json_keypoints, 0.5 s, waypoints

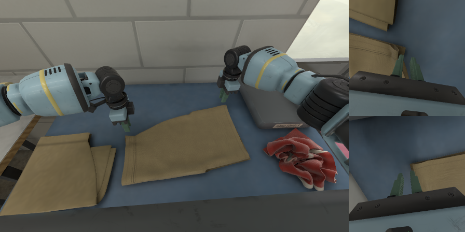R 652 -272 848, -1 -1 -100, -100 -7 1, 18. L 506 162 859, -10 0 -100, 99 7 -10, 18. Base. Head -4 52. Camera 177 -5 1330, 62 -4 -79, -7 -100 0
{"right": {"points": [652.3, -270.4, 967.9, 670.6, -270.5, 847.7, 632.4, -273.0, 848.0]}, "left": {"points": [518.0, 162.2, 978.7, 525.0, 163.1, 857.4, 487.2, 160.3, 861.2]}, "base": [0.0, 0.0, 0.000], "head": [-0.067, 0.905]}

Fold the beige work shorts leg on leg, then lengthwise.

{"right": {"points": [642.7, -270.1, 1000.7, 660.4, -270.1, 880.6, 623.1, -272.6, 880.9]}, "left": {"points": [502.6, 162.2, 1007.9, 521.4, 163.0, 887.9, 483.5, 160.2, 887.9]}, "base": [-0.6, 0.1, 0.000], "head": [-0.071, 0.893]}
